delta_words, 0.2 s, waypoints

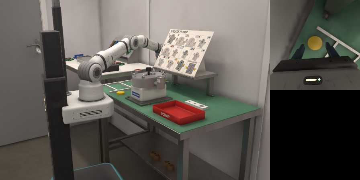R 214 487 2121, 12 99 -6, -38 -1 -92, 71. Base. Camera 529, 0 27 96, 100 2 0

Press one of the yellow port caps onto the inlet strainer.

R right 1 down 2 near 1 tipaway 0 B500500500
